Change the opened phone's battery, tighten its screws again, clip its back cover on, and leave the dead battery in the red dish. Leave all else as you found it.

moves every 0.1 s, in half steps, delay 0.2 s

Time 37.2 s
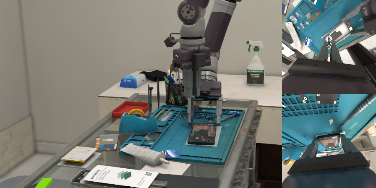C515 R544615588488580441598500480074e581507622 L533586566500600500596500529014e565468553

L502498498500614500500
L502498498500616500500
L502498500500614500500
L504498500500614500500
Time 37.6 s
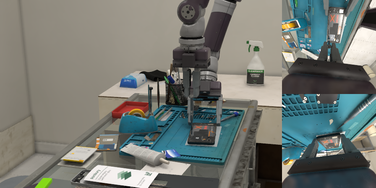C515 R544615588488580441598500480074e581507622 L533586565500600500586500448014e565468553

L504498500500614500500
L502498500500614500500
L502498500500614500500
L502498500500616500500
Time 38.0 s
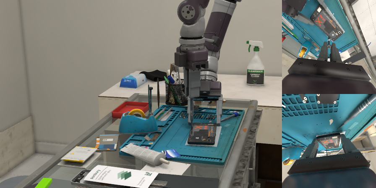C515 R544615588488580441598500480074e581507622 L533586565501600500520500402014e565468553

L502498500500616502500
L502498500500614502500
L502498500500614500500
L502498500500616500500
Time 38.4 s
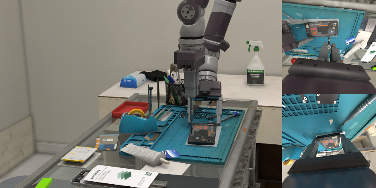C515 R544615588488580441598500480074e581507622 L533586565500600500440500420014e565468553

L502500500500616502500
L502500500500614502500
L504498500498616500500
L504498500498616500500
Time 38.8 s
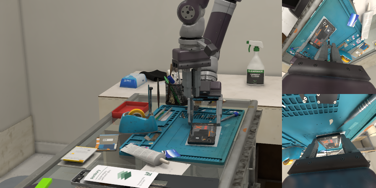C515 R544615588488580441598500480074e581507622 L532586565500600501400500490014e565469553

L502498500500616502500
L502498500502616502500
L502498500500614500500
L504498500500614500500
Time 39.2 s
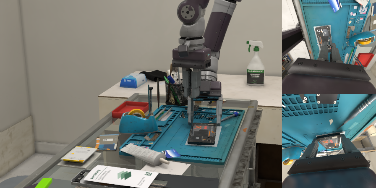C515 R544615588488580441598500480074e581507622 L533586565500600500426500568014e565468553

L504498502500614500500
L502498500500608502500
L502498500500570502500
L502498500500528500500
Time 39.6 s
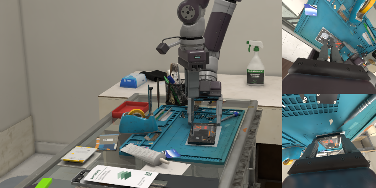C515 R544615588488580441598500480074e581507622 L533586566500600500505500600014e565469553

hold
L502500500
hold
hold
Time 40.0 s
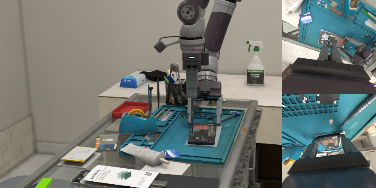C515 R544615588488580441598500480074e581507622 L533586566500600500511500599014e565469553

hold
L502500500
L500502502
L500504502
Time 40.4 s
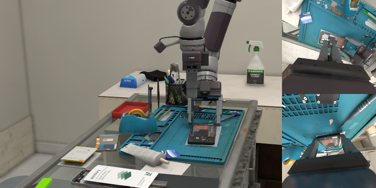C515 R544615588488580441598500480074e581507622 L533586566500600500510500599014e565469553

L502502500
hold
hold
hold
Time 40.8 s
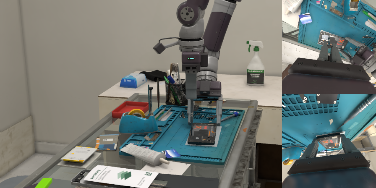C515 R544615588488580441598500480074e581507622 L532587566500600500510500599014e565469553

L502502500
L502502500500494500500
L502502500500454500500
L502502500500412500500
